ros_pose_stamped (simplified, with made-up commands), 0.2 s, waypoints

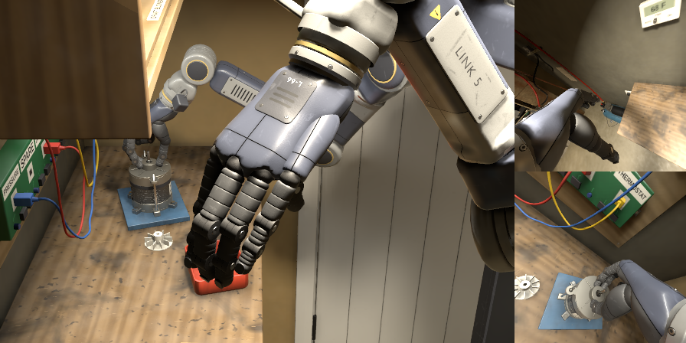R 441 -556 976, -1 0 -100, 88 -48 -1, 24, tips 15 26 124, 24 65 125, 6 66 125, -10 40 64, -21 39 58. L 627 278 1352, 4 -8 -100, -93 -36 -1, 96, tips 15 12 123, 21 -106 124, 4 -106 125, -13 -107 122, -28 -104 102. Base. Camera 850 721 1678, -40 -78 -48, -89 46 0
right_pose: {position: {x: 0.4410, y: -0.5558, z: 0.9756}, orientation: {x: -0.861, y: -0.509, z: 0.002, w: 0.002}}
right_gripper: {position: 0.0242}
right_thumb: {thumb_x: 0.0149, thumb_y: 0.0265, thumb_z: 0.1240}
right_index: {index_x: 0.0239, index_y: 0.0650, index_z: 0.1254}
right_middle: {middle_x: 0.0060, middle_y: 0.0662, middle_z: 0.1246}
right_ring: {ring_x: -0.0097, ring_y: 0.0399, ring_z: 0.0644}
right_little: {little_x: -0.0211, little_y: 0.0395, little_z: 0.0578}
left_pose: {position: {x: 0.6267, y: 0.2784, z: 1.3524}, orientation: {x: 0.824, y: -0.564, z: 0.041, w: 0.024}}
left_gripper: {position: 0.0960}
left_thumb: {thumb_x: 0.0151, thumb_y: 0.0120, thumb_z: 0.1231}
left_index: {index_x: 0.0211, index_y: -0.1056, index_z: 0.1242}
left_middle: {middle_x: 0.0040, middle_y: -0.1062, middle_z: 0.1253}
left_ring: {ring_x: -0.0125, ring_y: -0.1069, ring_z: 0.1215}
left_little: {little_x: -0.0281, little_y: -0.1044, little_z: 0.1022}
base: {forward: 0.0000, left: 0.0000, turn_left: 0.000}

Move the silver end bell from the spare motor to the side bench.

right_pose: {position: {x: 0.4408, y: -0.5559, z: 0.9762}, orientation: {x: -0.861, y: -0.509, z: 0.002, w: 0.002}}
right_gripper: {position: 0.0092}
right_thumb: {thumb_x: 0.0172, thumb_y: 0.0459, thumb_z: 0.1184}
right_index: {index_x: 0.0223, index_y: 0.0548, index_z: 0.1218}
right_middle: {middle_x: 0.0057, middle_y: 0.0589, middle_z: 0.1216}
right_ring: {ring_x: -0.0097, ring_y: 0.0399, ring_z: 0.0614}
right_little: {little_x: -0.0206, little_y: 0.0399, little_z: 0.0559}
left_pose: {position: {x: 0.6266, y: 0.2783, z: 1.3526}, orientation: {x: 0.824, y: -0.564, z: 0.041, w: 0.024}}
